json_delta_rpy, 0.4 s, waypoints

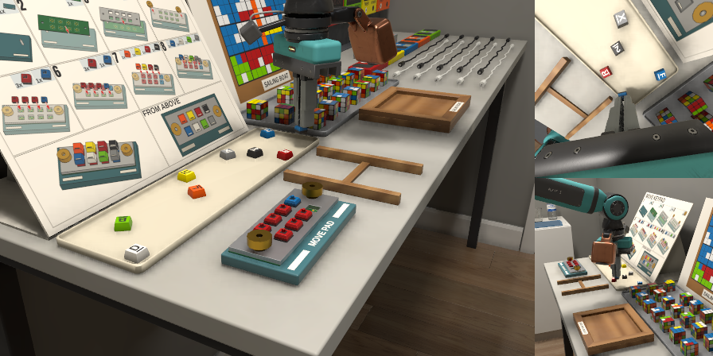R 620 315 53, 0 0 -100, 100 -9 0, 4. Camera 20 819 293, 74 -54 -40, -59 -81 -1

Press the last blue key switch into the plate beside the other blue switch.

{"arm": {"position": {"x": -56.7, "y": 41.1, "z": 20.0}, "rotation": {"roll": -0.2, "pitch": 0.1, "yaw": 36.1}, "grip": 0.00}}
